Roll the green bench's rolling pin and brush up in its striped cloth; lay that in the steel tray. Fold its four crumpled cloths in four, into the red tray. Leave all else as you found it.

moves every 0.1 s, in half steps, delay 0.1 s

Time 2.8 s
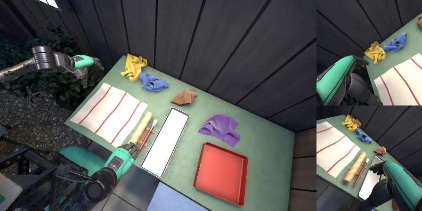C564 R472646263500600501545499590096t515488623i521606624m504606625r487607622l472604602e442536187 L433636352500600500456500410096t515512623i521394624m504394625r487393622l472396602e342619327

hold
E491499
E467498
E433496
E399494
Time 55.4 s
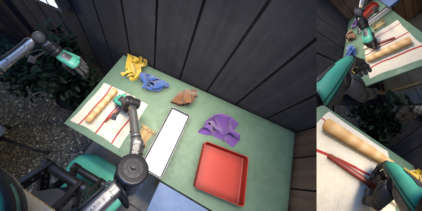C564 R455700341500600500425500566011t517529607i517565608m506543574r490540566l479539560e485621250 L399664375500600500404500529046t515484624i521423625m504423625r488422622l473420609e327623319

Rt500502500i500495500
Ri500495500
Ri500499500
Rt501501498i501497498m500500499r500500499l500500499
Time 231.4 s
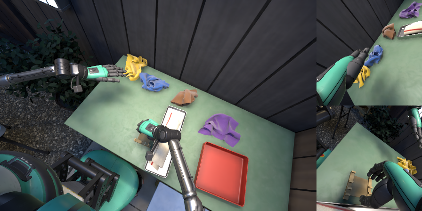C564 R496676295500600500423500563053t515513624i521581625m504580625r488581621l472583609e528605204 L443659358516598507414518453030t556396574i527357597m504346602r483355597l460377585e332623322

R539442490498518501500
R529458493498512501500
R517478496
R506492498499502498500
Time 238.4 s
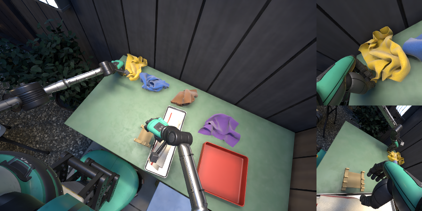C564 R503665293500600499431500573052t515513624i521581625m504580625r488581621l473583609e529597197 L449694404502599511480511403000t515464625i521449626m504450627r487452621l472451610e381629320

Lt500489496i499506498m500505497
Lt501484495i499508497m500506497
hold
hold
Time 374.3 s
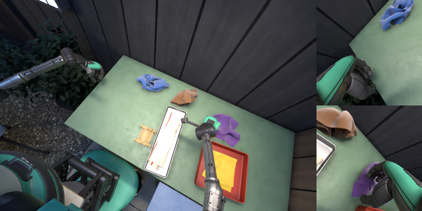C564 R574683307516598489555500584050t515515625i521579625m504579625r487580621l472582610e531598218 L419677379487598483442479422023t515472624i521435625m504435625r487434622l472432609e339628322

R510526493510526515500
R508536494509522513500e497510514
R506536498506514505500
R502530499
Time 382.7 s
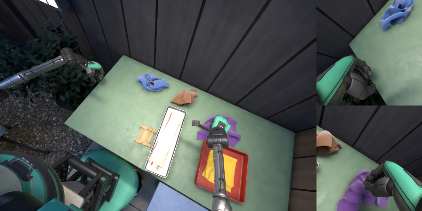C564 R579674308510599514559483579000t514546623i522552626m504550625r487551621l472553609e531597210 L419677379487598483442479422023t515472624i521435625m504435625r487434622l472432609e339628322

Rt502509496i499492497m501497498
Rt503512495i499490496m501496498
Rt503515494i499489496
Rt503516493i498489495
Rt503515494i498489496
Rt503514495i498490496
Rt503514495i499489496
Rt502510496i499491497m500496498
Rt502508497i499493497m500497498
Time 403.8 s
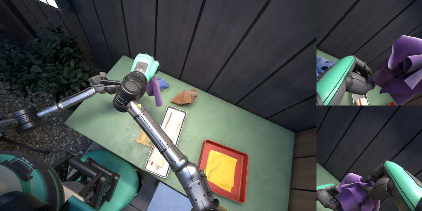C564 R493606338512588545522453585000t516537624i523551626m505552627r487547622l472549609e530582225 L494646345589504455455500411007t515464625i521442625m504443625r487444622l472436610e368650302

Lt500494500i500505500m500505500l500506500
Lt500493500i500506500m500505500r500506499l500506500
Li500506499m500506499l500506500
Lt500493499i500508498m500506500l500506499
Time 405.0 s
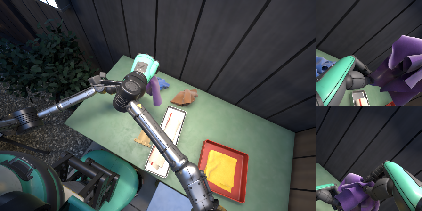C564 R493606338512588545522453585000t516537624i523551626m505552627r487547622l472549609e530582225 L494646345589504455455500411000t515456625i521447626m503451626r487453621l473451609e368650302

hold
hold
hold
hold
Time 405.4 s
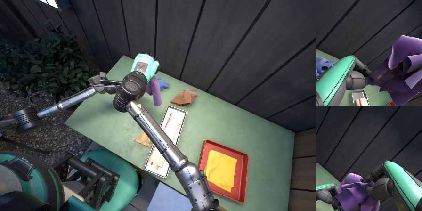C564 R493606338512588545522453585000t516537624i523551626m505552627r487547622l472549609e530582225 L494646345589504455455500411000t515456625i521447626m503451626r487453621l473451609e368650302

hold
hold
hold
hold
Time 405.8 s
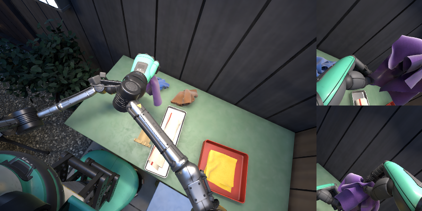C564 R493606338512588545522453585000t516537624i523551626m505552627r487547622l472549609e530582225 L494646345589504455455500411000t515456625i521447626m503451626r487453621l473451609e368650302

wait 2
L489496502504500502500
L477494506506502505500
R499500498 L463488510511504509500
R498502497 L454484514515506514500
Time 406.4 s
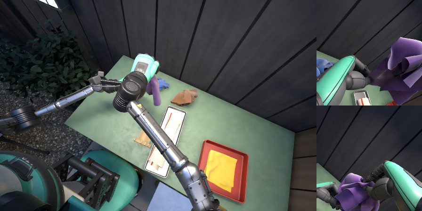C564 R493606338512588545522453585000t516537624i523551626m505552627r487547622l472549609e530582225 L491646346589508455455501411000t515456625i521447626m503451626r487453621l473451609e366650303

R498502497 L447478514518506519500e440470540
R498502497 L442474515519508521500
R496502498 L441470513522508521500
R496504498499500503500 L446466513523508520500
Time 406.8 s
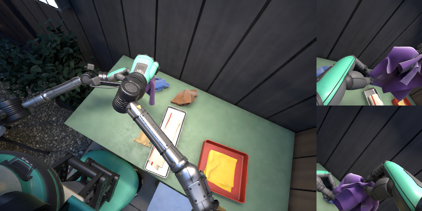C564 R492607338512588545522453585000t516537624i523551626m505552627r487547622l472549609e531582224 L480641349585525453450507414000t515455625i521447626m503451626r487453621l473451609e355644310

R496506498499498506500 L449462510526506521500
R499506498498496508500 L453458510526506521500
R496506501498496508500 L455454509528506520500
R493506500500496510500 L457450508528506520500
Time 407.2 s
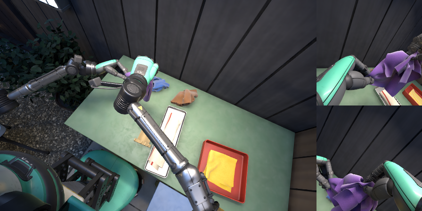C564 R491608337508589545523455586000t516537624i523551626m505552627r487547622l472549609e531583224 L469634352578546457445514418000t515455625i521447626m503451626r487453621l473451609e345638316

R491508501500496510500 L458448506528506520500
R491508501498496508500 L462446504527506518500
R489510502498496508500 L466444504528506520500
R489510502498496508500 L471444503530504519500
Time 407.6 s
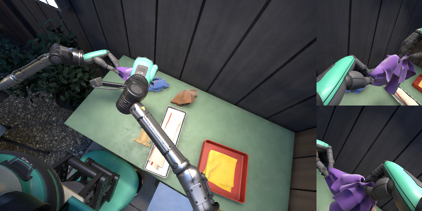C564 R489610338501590544523457587000t516537624i523551626m505552627r487547622l472549609e531584223 L461624353569564465440523423000t515455625i521447626m503451626r487453621l473451609e339629321

R489510502498496508500 L474446501529504514500
R487508502498496508500 L476448500531502510500
R484510501498496508500 L478446500533502509500
R482510502498496508500 L478446500534502508500
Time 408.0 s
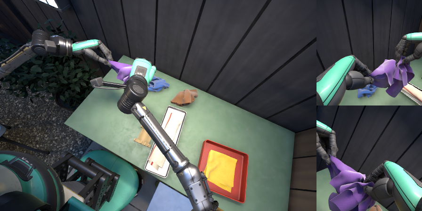C564 R487612338494590543523459588000t516537624i523551626m505552627r487547622l472549609e531584224 L455614354561576480436533430000t515454625i521446627m503451626r487453621l473451609e336622324

R481512503498498508500 L482446498534502508500i498518493
R479512505498498508500 L483446497532500508500
R481510503500498507500 L487448499529500507500
R483510504499498506500 L490456500526502506500
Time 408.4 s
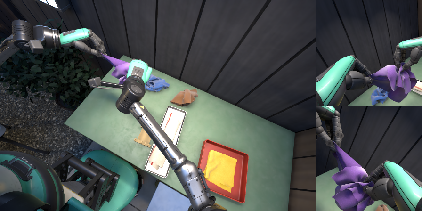C564 R483614339488590542524461589000t516537624i523551626m505552627r487547622l472549609e531586226 L451604354557582496434543439000t513454625i519447626m503451626r487453621l473451609e334617327

R487508502499498506500 L493466497521502505500
R491506501 L494476499514500503500
R496504501 L497484499
L497492499503500501500
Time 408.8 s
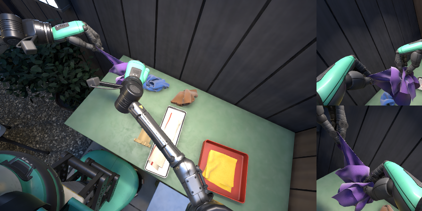C564 R479616340484589542524462589000t516537624i523550626m505552627r487548622l472549609e530586227 L450597355554584509432550446000t513455625i518446626m503452626r487453621l473451609e335613328

hold
hold
L500498500
hold
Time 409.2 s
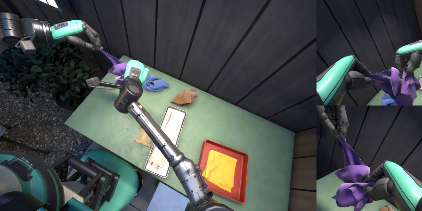C564 R479616340484589542524462589000t516537624i523550626m505552627r487548622l472549609e530587227 L450596355554584509432550447000t513455625i518446626m503452626r487453621l473451609e335613328

Rt501516494i497493497m499498497r499507501l498507502
Rt500492500i498514502m499513500r499520502l497524503
Rt499473501i500533501m499528500r500531500l500532501
Rt500468501i499531500m500531499r500527499l501526499
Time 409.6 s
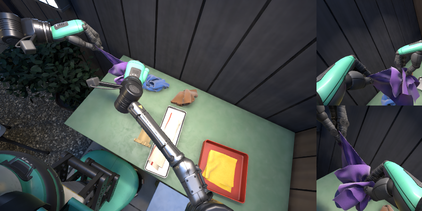C564 R479616340484589542524462589009t515535624i522557627m504560627r486561624l469565612e530587227 L450596355554584509432550447000t513455625i518446626m503452626r487453621l473451609e335613328

Rt500478500i499518498m500519498r502514498
Rt500492499i499508498m500508498r501509498l502507498
Rl502505498
hold
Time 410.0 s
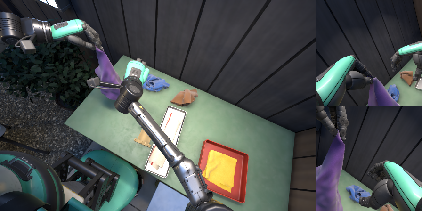C564 R479616340484590542524462589062t515508625i521584626m504585625r487584622l472585610e530587227 L450596355554584509432550447000t513455625i518446626m503452626r487453621l473451609e335613328

hold
hold
hold
hold
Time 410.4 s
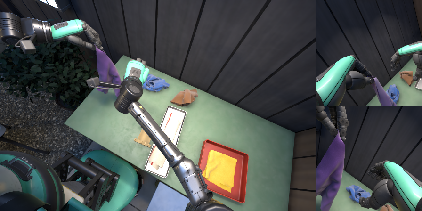C564 R479616340484589542524462589063t515508624i521586625m504585625r487586621l473588609e530587227 L450596355554584509432550447000t513455625i518446626m503452626r487453621l473451609e335613328

hold
hold
R510500493499498506500
R524502486498496511500 L499498498503502501500
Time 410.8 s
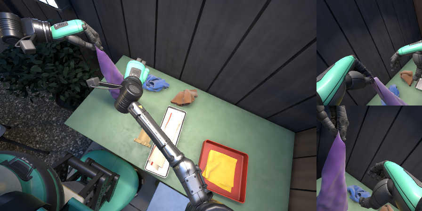C564 R479616340484589542524462589063t515508624i521586625m504585625r487586621l473588609e530587227 L450596355554584509432550447000t513455625i518446626m503452626r487453621l473451609e335613328

R543504478497494517500 L498496497506502501500
R556508472497492521500e505496436 L495494496506502501500
R562512467496492527500 L495492496506502501500
R562516467494490531500 L496492498507504500500
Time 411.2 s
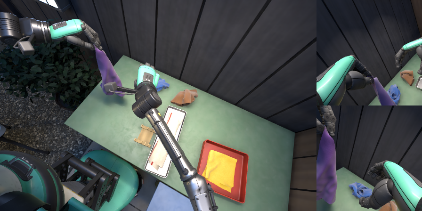C564 R487617336473588539524467591063t515508624i521586625m504585625r487586621l473588609e531587218 L449596354554584511431551449000t513455625i518447626m503452626r487453621l473451609e334612328

R549520472494490533500 L496494498508504502500
R534522482496490534500 L494496499507504503500
R517526489496490534500 L494498499506502501500
R505528494494492533500 L494498499506502501500
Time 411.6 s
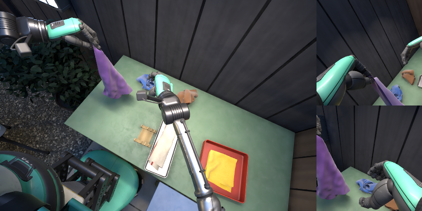C564 R497622330449579534524476594063t515508624i521586625m504585625r487586621l473588609e531588207 L448594354553584514429553453000t513455625i518447626m503452626r487453621l473451609e333612328

R499532496494494533500 L496498498506502501500
R499538496494494533500 L496496498504502502500
R499546496494492533500 L496498498504502502500
R498550494495492535500 L496498498503502501500
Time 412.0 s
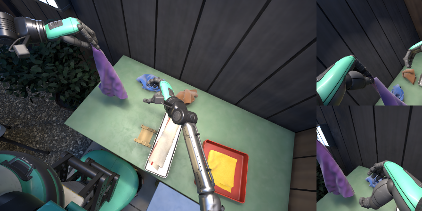C564 R497627329433568529525484596063t515508624i521586625m504585625r487586621l473588609e531592208 L447594354553584516428554456000t513455625i518447626m503452626r487453621l473451609e332611328

R498552494495494535500 L497498499503504501500
R498554494495494532500 L497498499504504502500
R498554494496494529500 L497498499506502501500
R498550494496496527500e491546511
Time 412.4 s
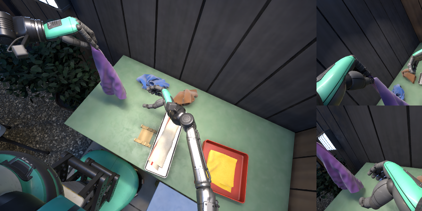C564 R496639327415549522522495597063t515508624i521586625m504585625r487586621l473588609e530600211 L447594354552584517427554459000t513455625i518447626m503452626r487453621l473451609e331611328

R499538496496498519500e491542508 L499500498503502501500
R498528497497498514500 Le496494501
R499514498
hold
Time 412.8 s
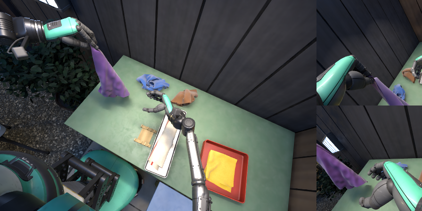C564 R495646326409538519520500598063t515508624i521586625m504585625r487586621l473588609e529608212 L447594353552583518426555461000t513455625i518447626m503452626r487453621l473451609e331610328

R500500500500500500500
hold
hold
hold
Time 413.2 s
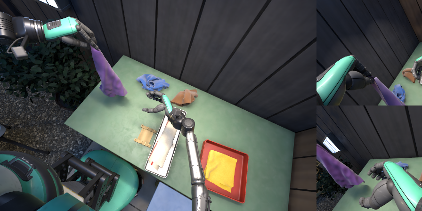C564 R495647326409537519520500598063t515508624i521586625m504585625r487586621l473588609e529608213 L446594353552583518426555460000t513455625i518447626m503452626r487453621l473451609e330610328

hold
R502498499
hold
hold
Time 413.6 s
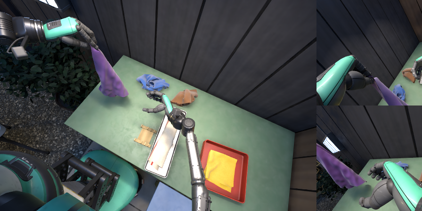C564 R495647326409537519520500598063t515508624i521586625m504585625r487586621l473588609e529608213 L446594353552583518426555460000t513455625i518447626m503452626r487453621l473451609e330610328

hold
hold
hold
hold
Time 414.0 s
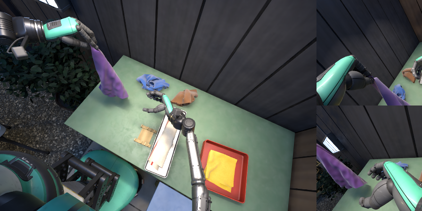C564 R496646326409537519520500598063t515508624i521586625m504585625r487586621l473588609e529608213 L446594353552583518426555460000t513455625i518447626m503452626r487453621l473451609e330610328

hold
hold
hold
hold
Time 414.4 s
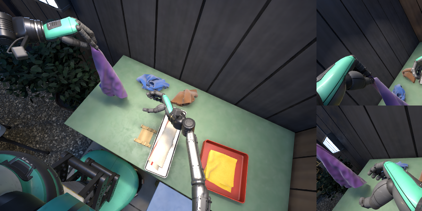C564 R496646326409537519520500598063t515508624i521586625m504585625r487586621l473588609e529608213 L446594353552583518426555460000t513455625i518447626m503452626r487453621l473451609e330610328

hold
hold
hold
hold
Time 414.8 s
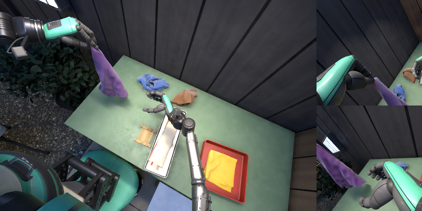C564 R495646326409537519520500598063t515508624i521586625m504585625r487586621l473588609e529608213 L446594353552583518426555460000t513455625i518447626m503452626r487453621l473451609e330610328

hold
hold
hold
hold
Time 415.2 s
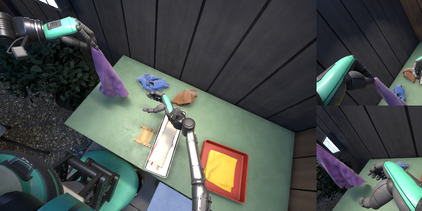C564 R495646326409537519520500598063t515508624i521586625m504585625r487586621l473588609e529608213 L446594353552583518426555460000t513455625i518447626m503452626r487453621l473451609e330610328

hold
hold
hold
hold
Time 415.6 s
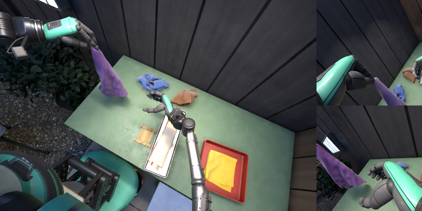C564 R495646326409537519520500598063t515508624i521586625m504585625r487586621l473588609e529608213 L446594353552583518426555460000t513455625i518447626m503452626r487453621l473451609e330610328

hold
hold
hold
hold
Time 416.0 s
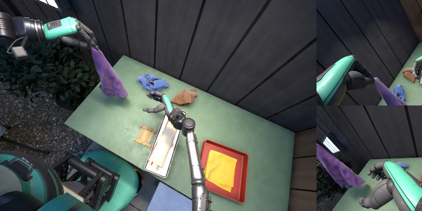C564 R495646326409537519520500598063t515508624i521586625m504585625r487586621l473588609e529608213 L446594353552583518426555460000t513455625i518447626m503452626r487453621l473451609e330610328

hold
hold
hold
hold
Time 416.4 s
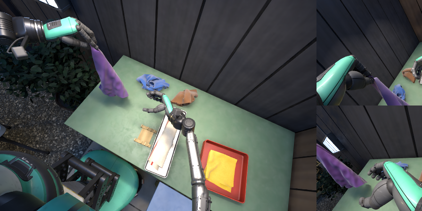C564 R495646326409537519520500598063t515508624i521586625m504585625r487586621l473588609e529608213 L446594353552583518426555460000t513455625i518447626m503452626r487453621l473451609e330610328

hold
hold
hold
R498500501500498500500 L499498498500504500500
R495500503 L496498498502508499500
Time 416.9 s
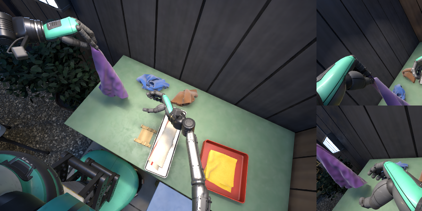C564 R495647326409537519520500598063t515508624i521586625m504585625r487586621l473588609e529608213 L446594353552583518426555461000t513455625i518447626m503452626r487453621l473451609e330610328

R493502504498496501500e496514508 L496498498502512499500
R492502506498492501500e493518512 L495500496502518499500
R490502507501490502500e494518516 L494500495500522500500
R491502508501490502500e494516516 L494498495500526500500
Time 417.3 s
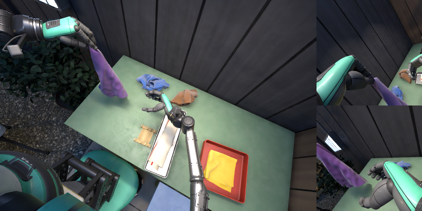C564 R494647327408537515516500599063t515508624i521586625m504585625r487586621l473588609e528610214 L446594352554583513423555469000t513456625i518447626m503451626r487453621l473451609e329610327

R488502508499490503500e493516519 L494498495502526499500
R488502508498492501500e494514519 L494496495502526499500
R488502508500490500500e492516520 L494498495502528499500
R488502508501490502500e492516520 L494498495501528497500
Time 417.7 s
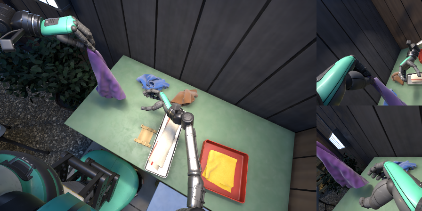C564 R492647329407536509509501600063t515508624i521586625m504585625r487586621l473588609e527614218 L444593351556583504418556484000t513456625i518447626m503451626r487453621l473451609e328610327

R491502508501490502500e491516523 L494500495501526497500
R490502510498490501500e491514523 L495500496502526499500
R490504510498490501500 L494498495502528499500
R488502508501492502500 L496498493502528499500
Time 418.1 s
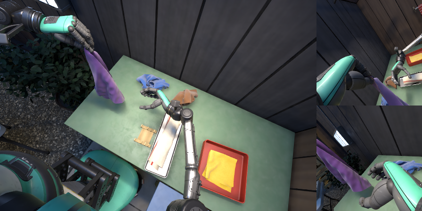C564 R490648330406535501502501600063t515508624i521586625m504585625r487586621l473588609e525617223 L443593350557582494418557501000t513456625i518447626m503451626r487453621l473451609e331612327

R490502507501490502500 L496498493502526499500
R490502507500490500500 L496498493502526499500
R488502508500490500500 L494498495500526500500
R488502508499490503500 L495498496500526500500
